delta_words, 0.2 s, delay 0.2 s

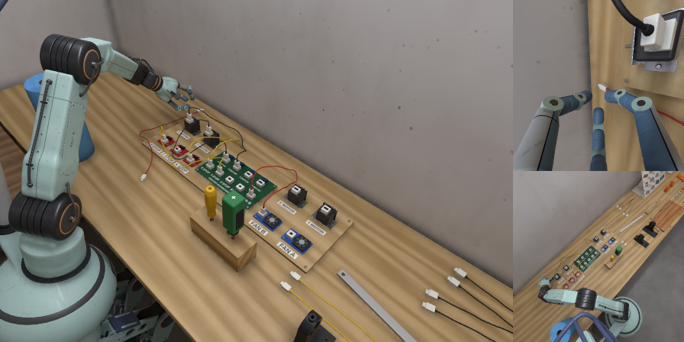R -240 737 1170, 58 69 42, -75 66 -5, 22, tips 0 -19 147, 16 9 147, -17 10 146. Base. Camera 1679, 3 69 73, 100 -4 0

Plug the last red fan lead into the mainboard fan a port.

R right 9 down 24 away 22 tipnear 9 ccw 12 tipright 9 open 1t500500500i500500500m500500500 B500500500
